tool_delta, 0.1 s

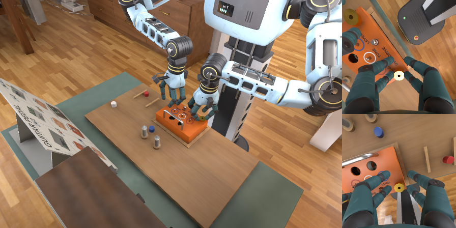R 29 569 652, -8 100 -4, -50 0 87, 34, tips 19 -25 131, 19 25 131, -19 25 131, -19 -25 131. L 144 576 585, -2 99 10, 98 0 19, 19, tips 19 18 131, 19 -18 131, -19 -18 132, -19 18 132. Base. Camera 665, 4 71 71, 100 -5 0

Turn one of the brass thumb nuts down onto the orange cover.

R499500506500500500499t500500500i500500500m500500500r500500499 L500500501500500500499t500499500i500500499m500504499r500494499 B500500500
